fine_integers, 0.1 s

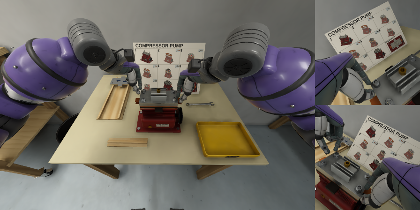R 467 -85 203, -8 20 -98, 98 17 -5, 5, tips 15 32 124, 16 61 125, 6 44 74, -10 40 66. L 515 75 202, -9 -20 -98, -98 17 5, 4, tips 15 -33 124, 16 -60 125, 6 -44 74, -10 -40 66. Base. Head 0 48. Camera 181 0 475, 67 0 -74, 0 -100 0
46659,-8461,20346,-19088,-22453,-1449,517,1462,3203,12449,1556,6067,12549,615,4374,7406,-981,4022,6604,51532,7514,20229,18994,-22514,1398,416,1475,-3267,12432,1574,-6012,12520,622,-4352,7408,-993,-4022,6583,0,0,0,-11,8365

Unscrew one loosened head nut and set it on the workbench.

46546,-7865,20646,-17561,-23682,-1525,949,1469,2951,12449,1447,6445,12554,608,4369,7392,-959,4022,6644,51507,7219,20431,17543,-23607,1400,657,1482,-3118,12430,1475,-6204,12516,586,-4351,7451,-995,-4050,6659,-4,12,4,-9,8363
